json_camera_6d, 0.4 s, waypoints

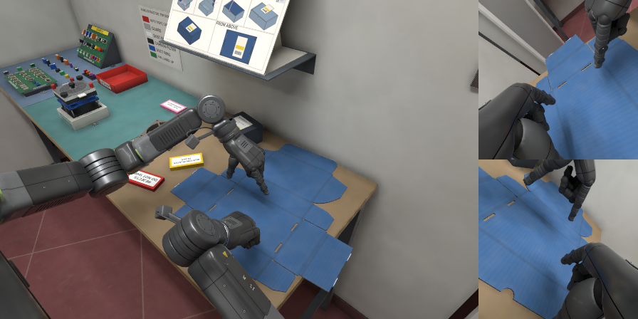R -5 198 679, 12 71 69, 59 -61 53, 72, tips 15 -12 123, 16 105 124, 7 43 75, -10 40 66, -21 39 60. L 22 63 795, 6 74 67, -83 -34 45, 72, tips 15 12 123, 16 -106 124, 6 -43 75, -10 -40 66, -21 -39 60. Base. Camera 643, -3 -77 -64
{"right": {"position": [-0.005, 0.198, 0.679], "rotation": [-0.795, -0.346, 0.498, 0.595, -0.608, 0.526], "gripper": 0.072, "thumb": [0.015, -0.012, 0.123], "index": [0.016, 0.105, 0.124], "middle": [0.007, 0.043, 0.075], "ring": [-0.010, 0.040, 0.066], "little": [-0.021, 0.039, 0.060]}, "left": {"position": [0.022, 0.063, 0.795], "rotation": [-0.555, 0.587, -0.589, -0.829, -0.337, 0.446], "gripper": 0.072, "thumb": [0.015, 0.012, 0.123], "index": [0.016, -0.106, 0.124], "middle": [0.006, -0.043, 0.075], "ring": [-0.010, -0.040, 0.066], "little": [-0.021, -0.039, 0.060]}, "base": [0.000, 0.000, 0.000]}

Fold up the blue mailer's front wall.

{"right": {"position": [-0.024, 0.187, 0.680], "rotation": [-0.785, -0.375, 0.493, 0.608, -0.617, 0.499], "gripper": 0.071, "thumb": [0.015, -0.012, 0.123], "index": [0.016, 0.106, 0.124], "middle": [0.006, 0.043, 0.076], "ring": [-0.010, 0.040, 0.067], "little": [-0.020, 0.038, 0.060]}, "left": {"position": [0.022, 0.063, 0.794], "rotation": [-0.556, 0.587, -0.589, -0.829, -0.343, 0.441], "gripper": 0.071, "thumb": [0.015, 0.012, 0.123], "index": [0.016, -0.106, 0.124], "middle": [0.006, -0.043, 0.075], "ring": [-0.011, -0.040, 0.067], "little": [-0.021, -0.039, 0.060]}, "base": [0.000, 0.000, 0.000]}
